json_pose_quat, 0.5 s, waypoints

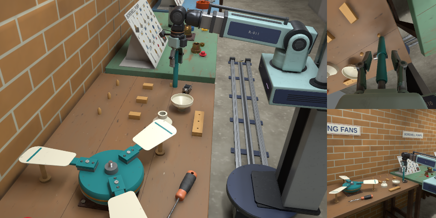R 563 -23 1005, 0 0 -100, -51 -86 0, 50. Base. Camera 449 1321 1601, 11 -83 -54, -99 -14 2
{"arm": {"position": [0.563, -0.023, 1.005], "rotation": [0.002, -0.964, 0.264, -0.001], "gripper": 0.050}, "base": [0.000, 0.000, 0.000]}

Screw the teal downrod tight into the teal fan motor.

{"arm": {"rotation": [0.001, -0.964, 0.264, 0.000], "gripper": 0.000}}
